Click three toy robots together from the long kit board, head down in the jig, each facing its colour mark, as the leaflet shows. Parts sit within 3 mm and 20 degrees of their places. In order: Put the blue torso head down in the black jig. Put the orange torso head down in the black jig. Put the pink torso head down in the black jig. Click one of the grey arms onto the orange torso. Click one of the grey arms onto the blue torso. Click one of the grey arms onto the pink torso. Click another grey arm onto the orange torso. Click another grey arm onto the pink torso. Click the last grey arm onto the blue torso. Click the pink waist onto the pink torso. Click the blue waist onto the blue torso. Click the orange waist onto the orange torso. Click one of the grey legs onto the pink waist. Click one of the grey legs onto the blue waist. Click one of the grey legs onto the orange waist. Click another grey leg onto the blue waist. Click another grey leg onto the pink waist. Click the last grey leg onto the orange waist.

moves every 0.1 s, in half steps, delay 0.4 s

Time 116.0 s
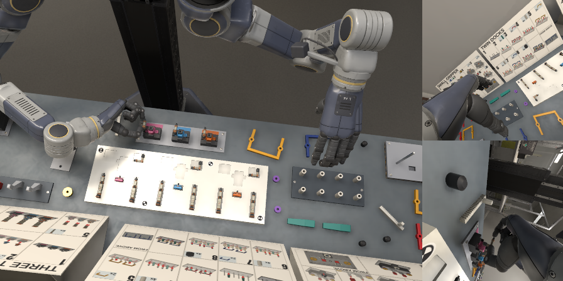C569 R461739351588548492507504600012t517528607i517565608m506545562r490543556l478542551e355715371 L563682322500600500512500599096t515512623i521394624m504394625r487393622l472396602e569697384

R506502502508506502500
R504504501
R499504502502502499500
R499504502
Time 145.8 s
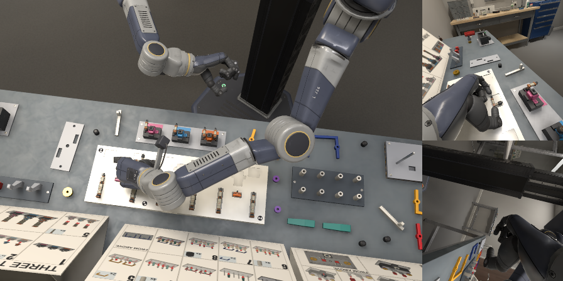C569 R522729376570547447562496578019t516523607i517571608m506544574r490540566l479539560e443712450 L457747327506588547599500488018t517476606i517430607m506456574r490460566l479461559e552698326

Lt500499499i500502499m500500499r500500499
Lt500496498i501504498m500500497r500500497l500500498
Lt500494497i501507496
Lm500500497r500500497l501500497
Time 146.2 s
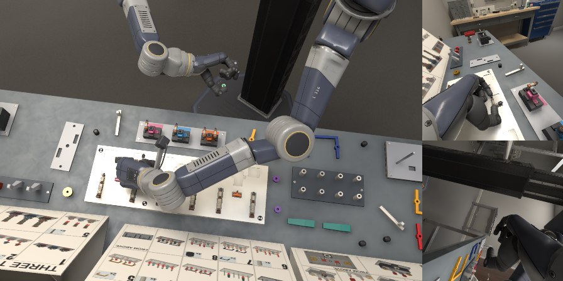C569 R522729376570547447562496578019t516523607i517571608m506544574r490540566l479539560e443712450 L457747327506588547599500488012t517473607i517435608m506456574r490460566l479461559e552698326

Lt501492497i502509496m500500497r500500497
Lm500500497l501500498
Lm500500497r500500497l500500498
Lm500500497l500500498
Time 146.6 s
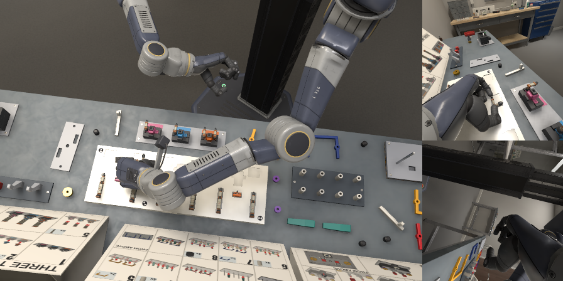C569 R522729376570547447562496578019t516523607i517571608m506544574r490540566l479539560e443712450 L457747327506588547599500488011t517472606i518435608m506456572r490460564l479460558e552698326

hold
L504496501m500500497r500499497l500499498
L504490501
L501484502t500492496m500500497l500499498
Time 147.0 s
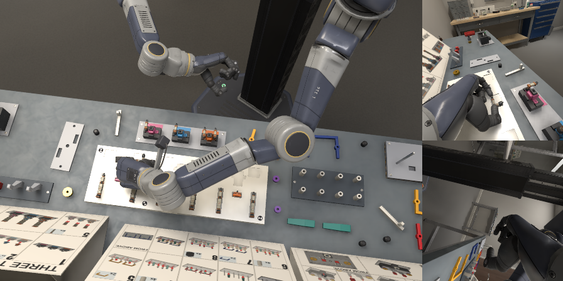C569 R522729376570547447562496578019t516523607i517571608m506544574r490540566l479539560e443712450 L457747327506588547599500488011t518472607i518435608m506456568r491460561l479460555e552698326

L501478502e498486491
L501474502m500499498r499499499l500499499
L502476501
L501482502
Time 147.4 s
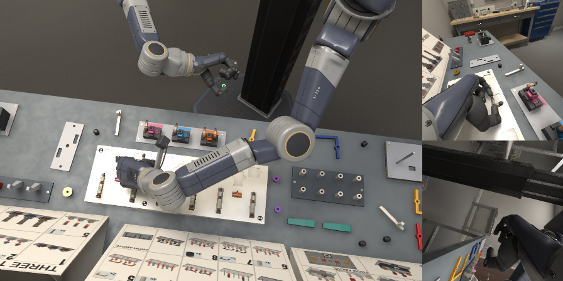C569 R522729376570547447562496578019t516523607i517571608m506544574r490540566l479539560e443712450 L458746327506588547599500488011t518472607i518435608m506456565r491459558l479460553e552698326

L502486501r500499499
L504490501
hold
hold
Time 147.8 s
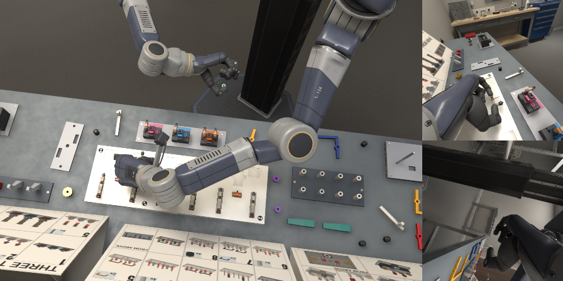C569 R522729376570547447562496578019t516523607i517571608m506544574r490540566l479539560e443712450 L458742327506588547599500488012t518472607i518435608m506455563r490458557l478459552e553696325

L501498502
hold
hold
hold
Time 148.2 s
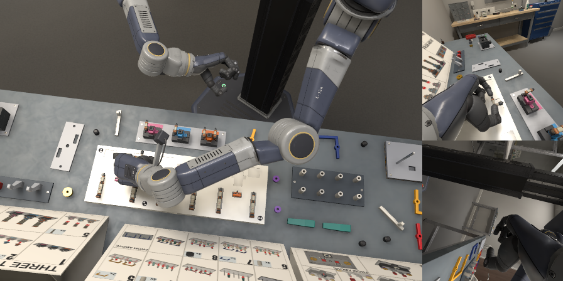C569 R522729376570547447562496578019t516523607i517571608m506544574r490540566l479539560e443712450 L458740327505588547599500488012t518472607i518435608m506455562r490458556l478458551e553695324

L503472503496506505500
L505442505490512512500
L506420508487518517500
L507410510486522521500e509476482
L507412510485524523500e511474482
L507424512485522525500
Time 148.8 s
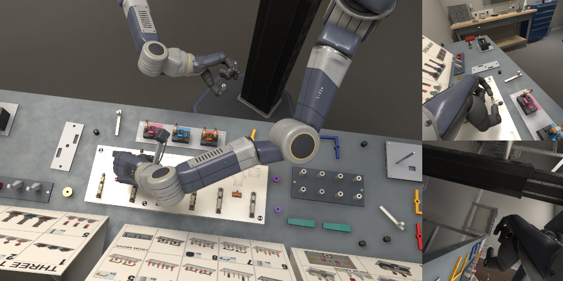C569 R522729376570547447562496578019t516523607i517571608m506544574r490540566l479539560e443712450 L458736327504589545599503485012t518472607i518435608m506455562r490458556l478458551e553695324

L507438512485522525500
L509452511485522525500
L509468511485520525500
L508482515485520525500
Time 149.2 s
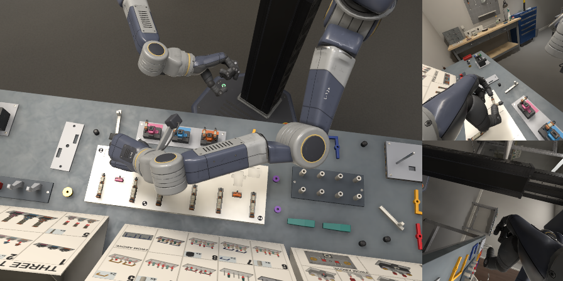C569 R522729376570547447562496578019t516523607i517571608m506544574r490540566l479539560e443712450 L458717329496594535593516468012t518472607i518435608m506455562r490458556l478458551e556690320

L510496515485520525500
L513508514483520524500
L512518516483520524500e521526508
L512524516485520525500
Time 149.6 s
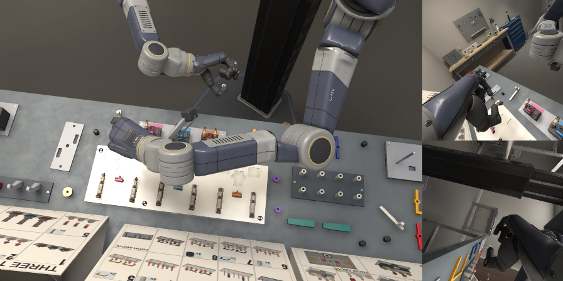C569 R522729376570547447562496578019t516523607i517571608m506544574r490540566l479539560e443712450 L459708331483595525583528451012t518472607i518435608m506455562r490458556l478458551e559690319

L512522516485520525500
L514516516482520526500
L514508516482520526500
L512500516483520524500
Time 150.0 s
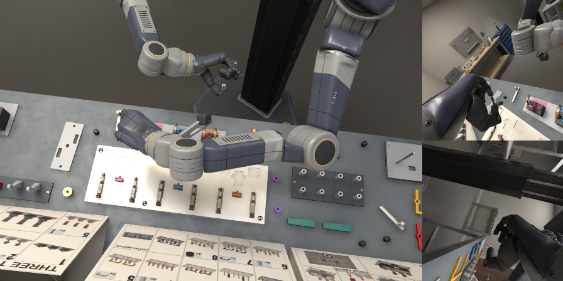C569 R522729376570547447562496578019t516523607i517571608m506544574r490540566l479539560e443712450 L461711334468593516568535435012t518472607i518435608m506455562r490458556l478458551e563696320

L512492516481520522500
L514488516481520524500
L514490516481520524500e515510506
L514494516483520524500e513510506
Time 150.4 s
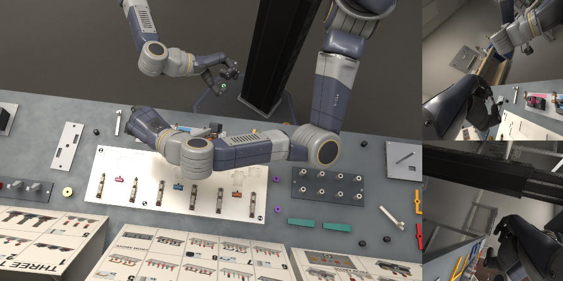C569 R522729376570547447562496578019t516523607i517571608m506544574r490540566l479539560e443712450 L463713337452587510550537422012t518472607i518435608m506455562r490458556l478458551e568703324

L512500518483518524500
L513510518481518524500
L513520518481518524500
L513530520481520524500
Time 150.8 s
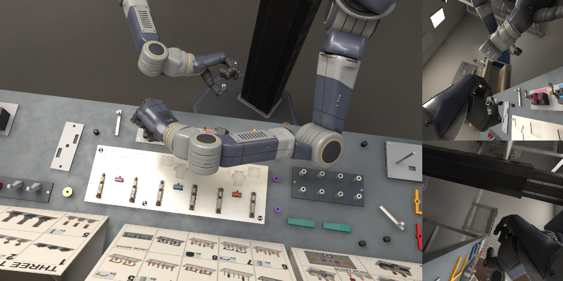C569 R522729376570547447562496578019t516523607i517571608m506544574r490540566l479539560e443712450 L465711340438578506531532410012t518472607i518435608m506455562r490458556l478458551e571706325

L515542521481518524500
L515550519481518524500
L515556521480518526500
L515560521480516526500e523532538
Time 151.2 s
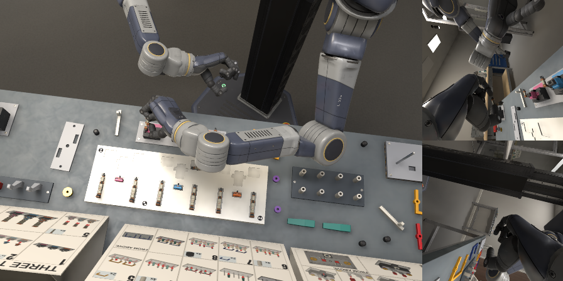C569 R522729376570547447562496578019t516523607i517571608m506544574r490540566l479539560e443712450 L467714344425566506513522403012t518472607i518435608m506455562r490458556l478458551e574711329

L513554518484514520500
L511544513487512515500
L504538509493506509500
L499534504
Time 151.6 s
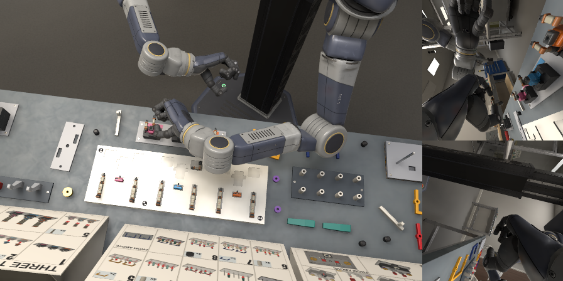C569 R522729376570547447562496578019t516523607i517571608m506544574r490540566l479539560e443712450 L470725348415551508496509400012t518472607i518435608m506455562r490458556l478458551e578719337

L498526501
L499518502
L499508502
L501502502
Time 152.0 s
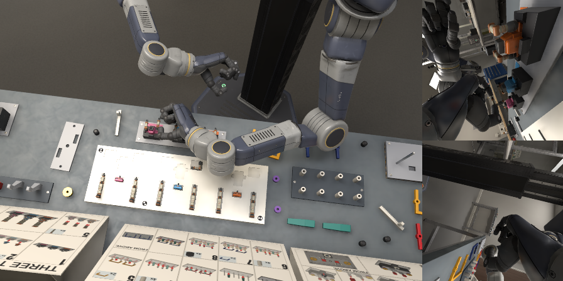C569 R522729376570547447562496578019t516523607i517571608m506544574r490540566l479539560e443712450 L471734350410543510489500401012t518472607i518435608m506455562r490458556l478458551e582724343

L502500501
hold
hold
hold
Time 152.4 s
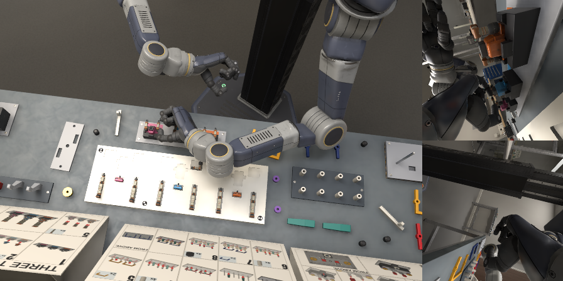C569 R522729376570547447562496578019t516523607i517571608m506544574r490540566l479539560e443712450 L470738350410543510489500401012t518472607i518435608m506455562r490458556l478458551e581725345

hold
L499500504498496501500
L496502505496494501500
L496502505
L499502504
L502504501
L502506501
